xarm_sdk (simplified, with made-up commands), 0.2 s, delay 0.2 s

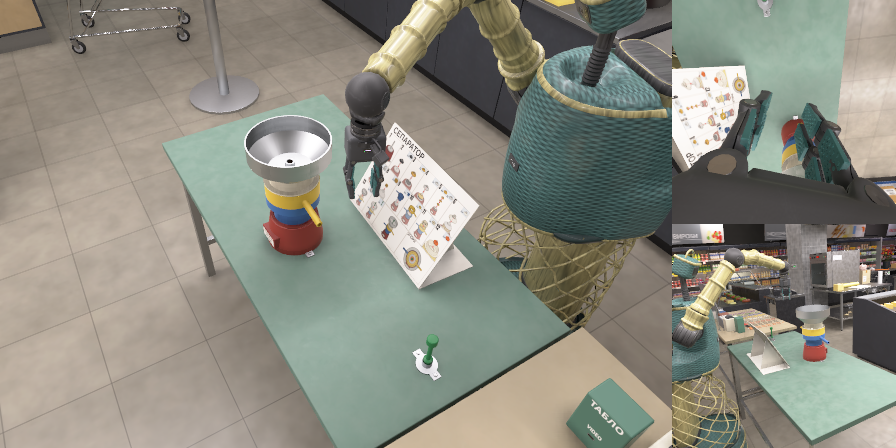R 723 242 413, 0 0 -100, 100 -5 0, 42. Base. Camera 949 1114 1192, -13 -69 -71, -98 18 0
arm.set_servo_cartesian([723.1, 242.2, 412.9, 179.9, -0.3, 87.1])
arm.set_gripper_position(321)
base.move(0.0, 0.0, 0.0)

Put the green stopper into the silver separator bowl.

arm.set_servo_cartesian([721.9, 244.9, 412.1, 180.0, -0.4, 87.6])
base.move(0.1, 0.0, 8.5)
